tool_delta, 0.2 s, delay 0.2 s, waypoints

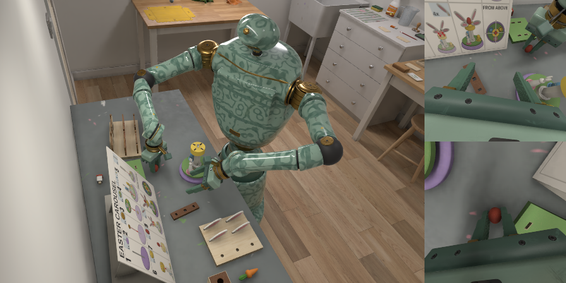R -150 999 895, 0 100 0, -50 0 -86, 23. L 9 897 745, -76 65 9, 11 0 99, 78. Base. Camera 1023, 6 68 73, 100 -10 0

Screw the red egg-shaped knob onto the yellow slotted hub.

R504498471500501501491 L500500500 B500500500
